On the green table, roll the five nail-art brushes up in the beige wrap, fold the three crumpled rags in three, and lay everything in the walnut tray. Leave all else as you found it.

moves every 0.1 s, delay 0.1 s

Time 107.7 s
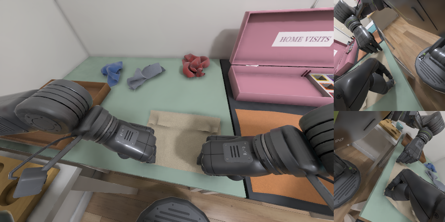C552 R522580264500600500402500519000t514540626i517550625m506543574r490540566l479539559e622539246 L479581272500600500402500518000t516460622i517446623m506455563r489457556l478458551e379543276 E512532

Rt502515495i502489496m500500497r500500497l500500497
Rt502516495i502489496l501500497
Rm500500497r500500497
Rm500500497r500500497l501501498
Rm500500497r500500497l501501498
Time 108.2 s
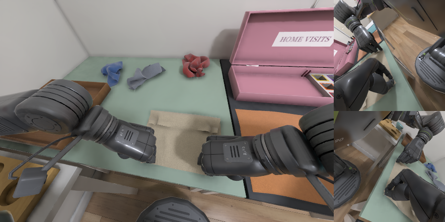C552 R522580264500600500402500519000t514541626i519549625m506543570r490540562l479539556e622539246 L479581272501600500402500518000t516460622i517446623m506455563r489457556l478458551e379543276 E512532

Rm500500497r500500497l500500498
Rm500500497r500500497l500500498
Rm500500497l500500498
Rm500500497r500501498l500501498
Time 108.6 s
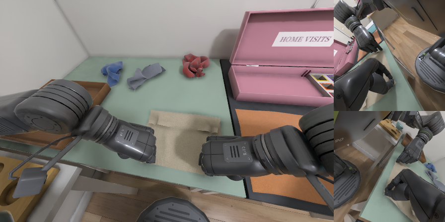C552 R522580264500600500402500519000t514541626i519549625m506543566r490540559l479540553e622539246 L479581272501600500402500518000t516460622i517446623m506455563r489457556l478458551e379543276 E512532

Rt502518494i501487494m500501498 Lt501494498i501505498
Rt503525491i502480491l500501499 Lt501488496i502512496m500500501
Rt503526490i502478489m500501499r499501499l500501499 Lt501486495i502514495
R500499500t504525490m500501499 L500496499i502514494
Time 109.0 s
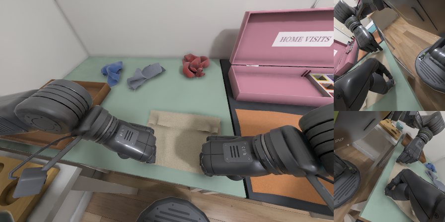C552 R522580264500600500402500519000t513542625i519549625m506544564r491541558l479541552e622539246 L479581272501600500402500518000t516460622i517446623m506455563r489457556l478458551e379543276 E512532

R500496501t506525490i503478489r499501499 L500493500t502484494i503515493e501495500
R500493502r500501499 L501491500m500500499e502494501
R501491501500500500500 L501491500e502494501
R501488502499500500500t507525490r500501499 L501489501498500501500i502516493
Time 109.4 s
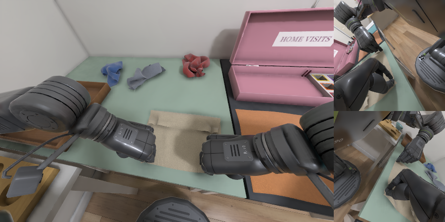C552 R522579264500600500402500518000t510543625i518548625m506545563r490542556l478542551e622538246 L479578272500600500402500518000t517460623i518446624m506455563r489457556l478458551e379541276 E512532

R501485504497500500500 L501485505497500501500
R501483506496500501500 L501483506496500501500t501484494
R501484506496500501500r500501500 L501484506496500500500
R501489504t505500500i499503501m500499502r500500502l500499502 L501489503
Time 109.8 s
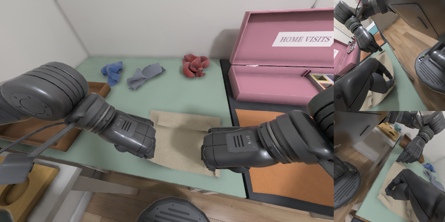C552 R522573266499600496402500519000t510543625i518548625m506545563r490543556l478542551e621537247 L479573274499600496402500518000t516460623i516446624m506455562r489457556l478458551e381540277 E512532

Rm500499505r500499505l501498504 Lt501483493i503517493
Rm500499507r500498506l501498506
R500499499t503505498i500497499m500499506r500498505
Rt503505498m500500504r500499503
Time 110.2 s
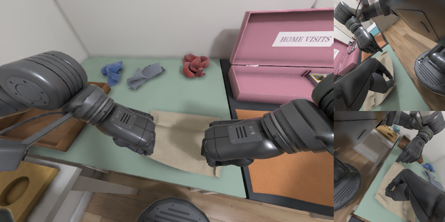C552 R522571267499600495402500519000t512540625i517551626m506544569r490541561l479539556e621537247 L480571275500600494402501518000t516460623i516446624m506455562r489457556l478458551e381539278 E512532

Ri501497499m500500502l500500501 Li503517492
Rt503506498i501496499
Rm500500499r500500499l500500499 Lt501482493
Rm500500498
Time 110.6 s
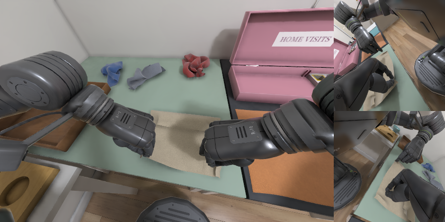C552 R522571267499600495402500519000t512541625i517551626m506544572r490540563l479539557e621537247 L480571275500600495402501518000t515458622i522449624m506455562r489457556l478458551e381539278 E512532

Rr500501498l500501498 Lt504490496i498509496
Rt503505498i501497499
Ri501498499l501500500 Lt503510505i494491504m500501512r501503510l501503508
Rt502504499r500500501 Lt503508505i494494504
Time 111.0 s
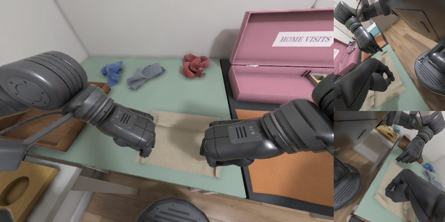C552 R522571267499600495402500519000t512540624i518549625m506544570r490541561l478540556e621537247 L480571275500600495402501518000t512451620i522454623m506456565r490458558l478459553e381539278 E512532

Rt502502499i499502500m500500501r500499502l501499502 Lt503506504
Ri499503501m500500503r500499503 Lt506500501i499501500m500500502r500500502l500500502
Rt502503499l500500502 Lt508495499i501505498m500500497r500500497l500499498
Rt502504499i500502500r500500502 Lt507500500i501500500l501500497
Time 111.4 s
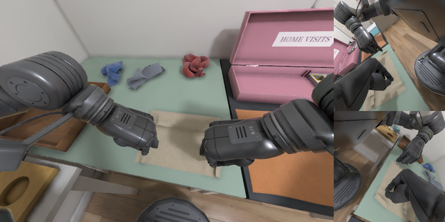C552 R522571267499600495402500519000t512539624i517551626m506544572r490540564l479539558e621537247 L480571275500600494402501518000t508453622i518453624m506456573r490460565l479461559e381539278 E512532

Rt502506499i501497499m500500499r499500500 Ll501500498
R500500498501500500500t502501500i500501500m500500499 L500500499501500500500t506506502i500494502
R499502498t502489501i499513502m500500501r500500501 L500502498t505517503i499483503m500500502r500500502l500500502
R498503497502500500500t501479500i498523501m500500502l500500501 L500503497502500500500t505526502i499473502m500500503
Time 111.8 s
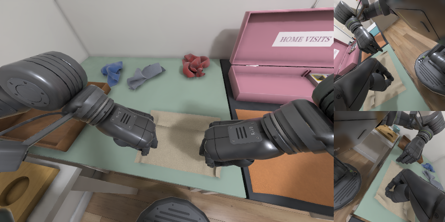C552 R522572267499600495402500519000t513540624i518553626m506544572r490540564l479539558e621537247 L480571275500600495402501518000t509455622i518451625m506456571r491460563l479461557e381539277 E512532

R498503497502500499500t500479500i498521500m500500502 L500503496502500500500t504524501i499476501m500500503
R498502497502500499500t500486499r500500501 L499502497502500500500i498487499r499499501l500500502
R498502498502500500500t500494500i499504499 L499502497502500500500l500500501
R498503498502500500500t501499500 L500503497502500499500r500500501
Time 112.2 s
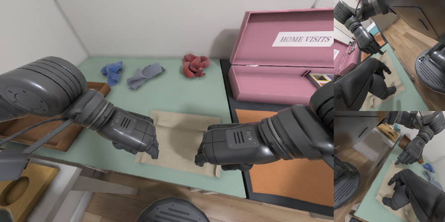C552 R522573266500600498402500519025t514519624i516575626m506544574r490540566l478539559e620537247 L479573274500600498402500518025t514481624i516425626m506456574r490460565l479461559e381540277 E512532

R498503497502500500500 L500503497502500499500t501500500
R499504497t501501500 L500504498i499501499
R499504498 L500505499
R500505499 L500506499
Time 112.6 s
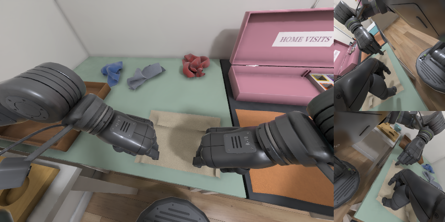C552 R521575266500600500402500518025t515519624i515575626m506544574r490540566l478539559e620537248 L479575273501600500402501518025t514481624i515426625m506456574r490460566l479461559e380540276 E512532

R500505499 L500505499
R500506499 L500505499
R500506499e500500499 L500505499
hold
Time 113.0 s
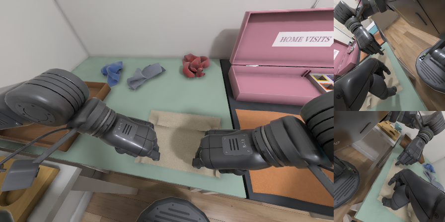C552 R521578266500600499402500518025t515519624i515575626m506544574r490540566l478539559e620538248 L479577273501600499402501518025t515481624i515426625m506456574r490460566l479461559e380542276 E512532

L500501499
hold
R500500500
hold
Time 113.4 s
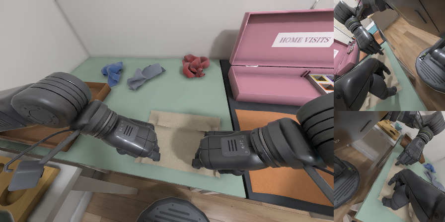C552 R521578266500600500402500518025t515519624i515575626m506544574r490540566l478539559e621538247 L479578274501600499402501518025t515481624i515426625m506456574r490460566l479461559e380542276 E512532

R500500499 L500500499
R500502499 L500502499
R501505499 L500504499
R501506499 L500505499
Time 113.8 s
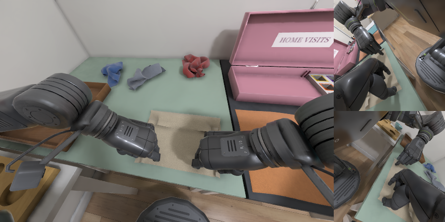C552 R521579266500600500402500518025t515519624i515575626m506544574r490540566l478539559e621538248 L479579274501600500402501518025t515481624i515426625m506456574r490460566l479461559e379542276 E512532

R500504499 L500505499
R500502499
hold
R500500499
